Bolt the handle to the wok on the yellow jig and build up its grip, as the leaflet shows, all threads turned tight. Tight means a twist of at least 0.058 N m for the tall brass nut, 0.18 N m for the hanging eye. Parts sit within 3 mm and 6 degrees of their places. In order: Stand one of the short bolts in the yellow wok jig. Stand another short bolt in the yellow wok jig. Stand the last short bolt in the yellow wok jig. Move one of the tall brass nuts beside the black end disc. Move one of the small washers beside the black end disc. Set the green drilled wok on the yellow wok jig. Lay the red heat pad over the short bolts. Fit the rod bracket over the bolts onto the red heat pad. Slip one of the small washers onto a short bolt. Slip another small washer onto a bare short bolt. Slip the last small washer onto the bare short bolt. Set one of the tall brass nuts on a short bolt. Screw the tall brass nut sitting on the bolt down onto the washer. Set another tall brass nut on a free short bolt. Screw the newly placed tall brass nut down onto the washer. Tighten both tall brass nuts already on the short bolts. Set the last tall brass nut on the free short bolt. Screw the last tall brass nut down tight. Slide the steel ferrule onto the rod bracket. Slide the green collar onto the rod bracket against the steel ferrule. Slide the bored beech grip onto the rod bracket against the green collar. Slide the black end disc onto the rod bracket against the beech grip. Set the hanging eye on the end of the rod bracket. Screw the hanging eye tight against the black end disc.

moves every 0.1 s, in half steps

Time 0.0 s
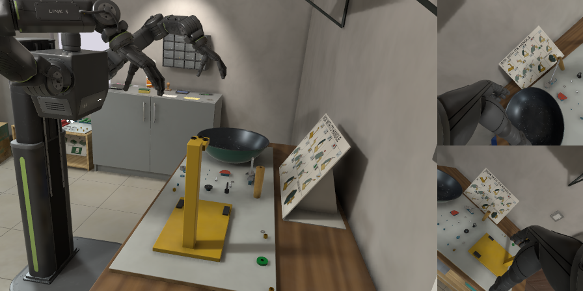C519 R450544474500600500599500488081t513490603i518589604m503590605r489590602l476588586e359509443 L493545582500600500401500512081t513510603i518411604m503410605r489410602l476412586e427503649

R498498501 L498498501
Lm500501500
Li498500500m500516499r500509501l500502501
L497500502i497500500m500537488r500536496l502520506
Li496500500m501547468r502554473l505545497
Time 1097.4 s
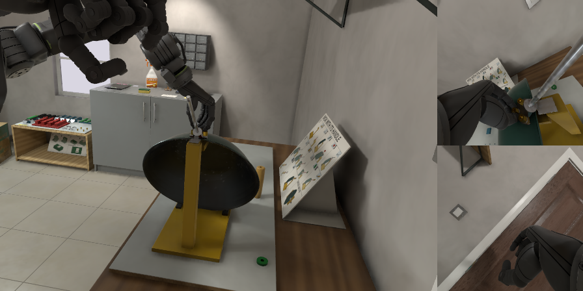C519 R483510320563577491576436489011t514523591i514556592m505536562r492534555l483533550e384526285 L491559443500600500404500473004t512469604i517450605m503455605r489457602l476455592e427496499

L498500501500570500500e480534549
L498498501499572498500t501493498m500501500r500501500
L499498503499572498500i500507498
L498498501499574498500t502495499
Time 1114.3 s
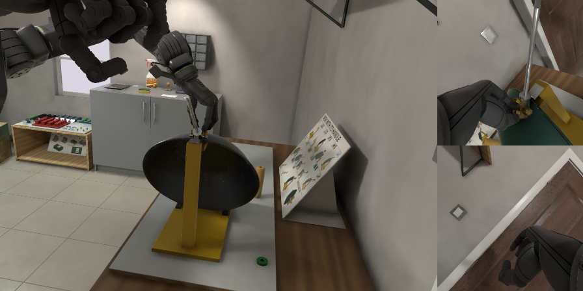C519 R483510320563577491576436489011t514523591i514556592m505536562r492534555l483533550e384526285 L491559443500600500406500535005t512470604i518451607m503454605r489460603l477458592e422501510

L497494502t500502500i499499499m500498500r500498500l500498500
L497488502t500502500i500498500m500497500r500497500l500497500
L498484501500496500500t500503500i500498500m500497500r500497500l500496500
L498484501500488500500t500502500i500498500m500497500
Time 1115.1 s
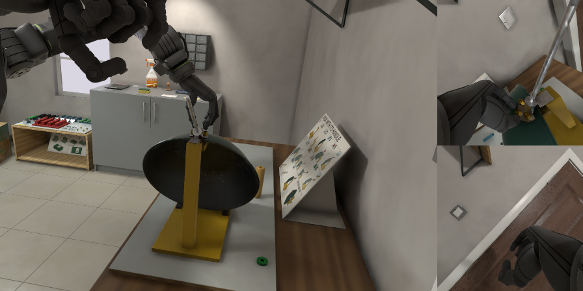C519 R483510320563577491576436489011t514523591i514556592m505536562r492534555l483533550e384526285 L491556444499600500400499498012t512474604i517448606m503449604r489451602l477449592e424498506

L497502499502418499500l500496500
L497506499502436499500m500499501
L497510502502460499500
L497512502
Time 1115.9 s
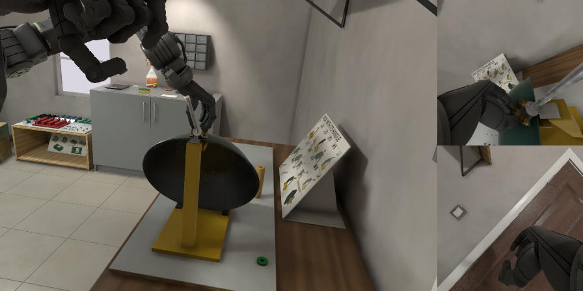C519 R483510320563577491576436489011t514523591i514556592m505536562r492534555l483533550e384526285 L491559444500600500407500462012t512473604i517448605m503448605r489447602l477446592e429495497

hold
hold
L497500499t501496500i500504500m500506499r500506500l500505500
L497502499m500506500
Li500505500r500506500l500505500
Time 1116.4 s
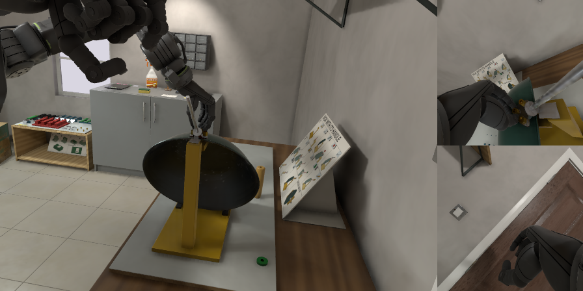C519 R483510320563577491576436489011t514523591i514556592m505536562r492534555l483533550e384526285 L491559443500600500407500462006t512470604i517450606m503453605r489452603l477450592e429495497

L498500501500502500500t500501500i501500500m500505500r501506500l500505500
L498500501500520500500t500499500i500502500m500501500l500505500e492500513
L498500501500540500500t501495498i500504498m500501499
L498500501500556500500t502491497i500506498m500500499
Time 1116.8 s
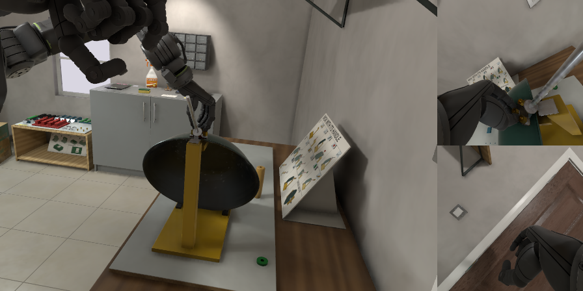C519 R483510320563577491576436489011t514523591i514556592m505536562r492534555l483533550e384526285 L491559443500600501404500471005t512470604i518450606m503455605r490457603l476455592e428495499

L498500501499562498500i500506498e483536547
L498498501499564498500t501492498i500507498m500501500r500501500l500501500
L498498501499564498500t501495499i499506498
L498498501500564500500t501498500i499505498m500499500
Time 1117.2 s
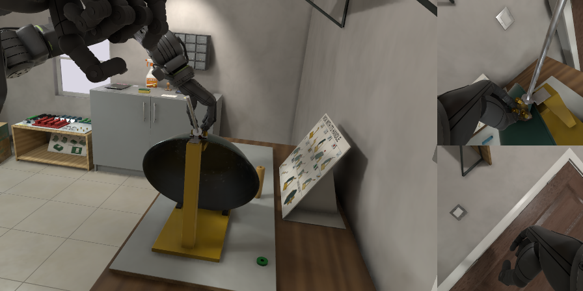C519 R483510320563577491576436489011t514523591i514556592m505536562r492534555l483533550e384526285 L491559443500600500401500512003t512469604i518450606m503456605r490458603l476456592e424500506

L498498501500560500500
L498498501500542500500
Li500504499
hold
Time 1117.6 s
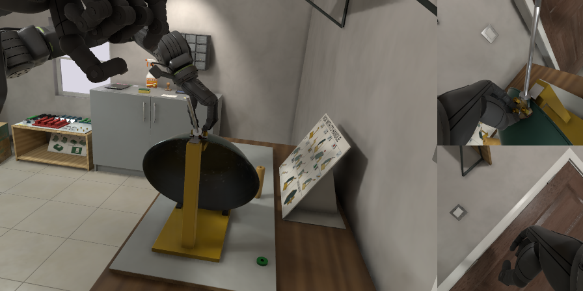C519 R483510320563577491576436489011t514523591i514556592m505536562r492534555l483533550e384526285 L491559444500600500406500535005t513470604i517450605m503455604r490458603l476457592e422503510

hold
hold
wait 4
L497498499500502500500
hold
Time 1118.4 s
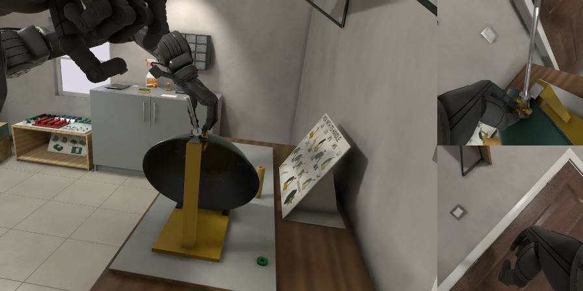C519 R483510320563577491576436489011t514523591i514556592m505536562r492534555l483533550e384526285 L491559444500600500406500535005t513470604i517450606m503455604r490458603l476457592e422503510

hold
hold
Lt500498499i500503499
Lt500499500i500501500
L497494499t500501500i500499500m500499500r500499500l500499500
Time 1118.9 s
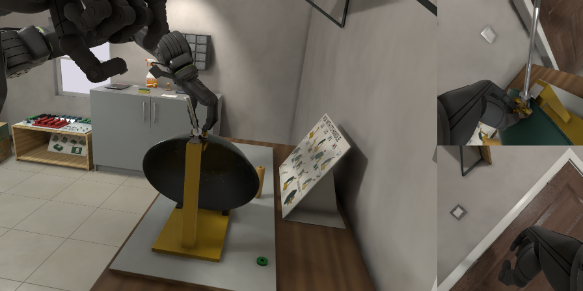C519 R483510320563577491576436489011t514523591i514556592m505536562r492534555l483533550e384526285 L491559444500600500406500535005t513470604i517450606m503455604r490458603l476457592e422504510

L496488501t500501500i500498500m500498500r500498500l500498500
L497484499500496500500t500502500i500497500m500497500r500497500l500497500
L498484501500486500500t500502500m500497500r500497500l500497500
L498488501500462500500m500496500r500496500l500496500
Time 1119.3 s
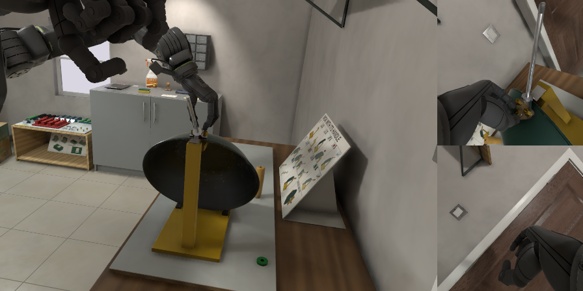C519 R483510320563577491576436489011t514523591i514556592m505536562r492534555l483533550e384526285 L491557444500600500405500531010t512473604i517447606m503452604r490455603l476453592e422503510

L497494499500436500500i500501500r500492500l500493500e517472467
L496498498500416500500m500497501l500493500
L497500499500408500500
L496502501501418497500
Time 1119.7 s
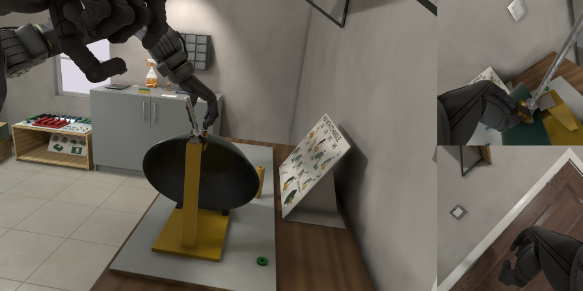C519 R483510320563577491576436489011t514523591i514556592m505536562r492534555l483533550e384526285 L491556443499600500401499485012t512473604i517448606m503448605r490448603l476446592e426498504

L497506502501434497500e526482452
L497510502502460499500
L497512502500480500500
hold
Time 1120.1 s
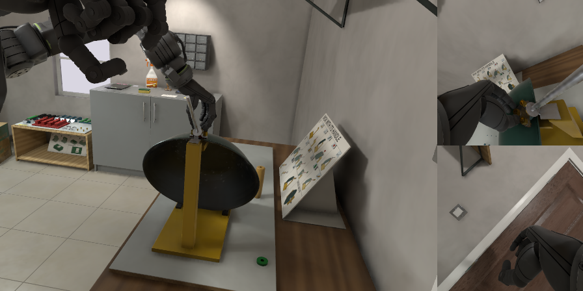C519 R483510320563577491576436489011t514523591i514556592m505536562r492534555l483533550e384526285 L491558444500600500407500462012t512473604i517448606m503448605r490448603l476446592e429496498

hold
hold
hold
L497500499500520500500t501501500
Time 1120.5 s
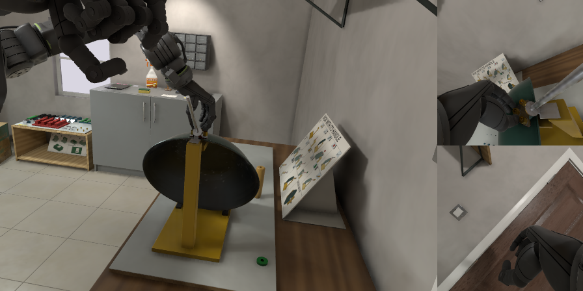C519 R483510320563577491576436489011t514523591i514556592m505536562r492534555l483533550e384526285 L491559444500600500408500462012t512473604i517448606m503448605r490448603l476446592e429496498

L500500500500542500500
L498500501500556500500
L499498503500558500500
L498498504499542498500
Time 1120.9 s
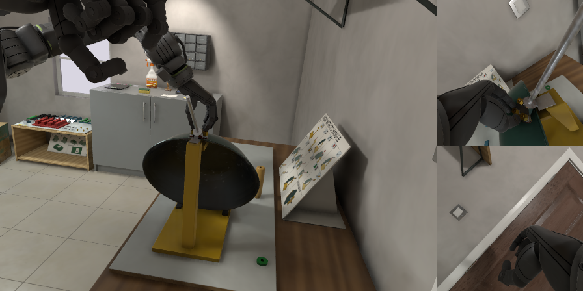C519 R483510320563577491576436489011t514523591i514556592m505536562r492534555l483533550e384526285 L491559443499600500400499492012t513473604i517448606m503448605r490448603l476446592e426499503

hold
hold
hold
L497498499500500500500
hold
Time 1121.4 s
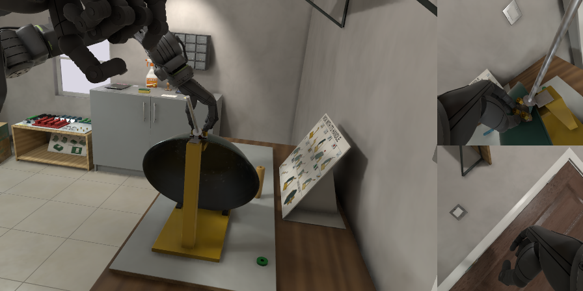C519 R483510320563577491576436489011t514523591i514556592m505536562r492534555l483533550e384526285 L491559444500600500400500498013t513473604i517448606m503448605r490448603l476446592e425500506

Lt500495500i500506500m500505500r500506500l501505500
L498500501
Li500507499m500505500r500506499l500505500
Lt500499500i500501499m500506500r500506499l500505500
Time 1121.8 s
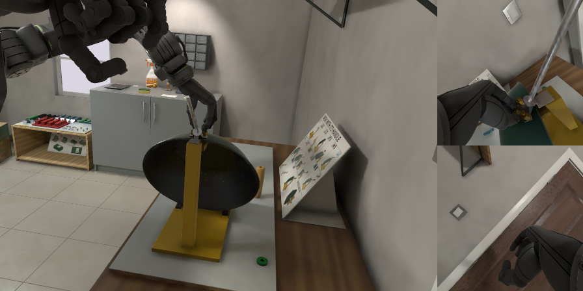C519 R483510320563577491576436489011t514523591i514556592m505536562r492534555l483533550e384526285 L491559444500600500400500498006t513470605i517451606m503453605r490453602l477451592e425500506

Lt500501500m500505500l500505500
Lt500495498i500506498m500501499r500505500l500506500
Lt501488496i500510497m501500498
Lt502482493i499513496m501501498
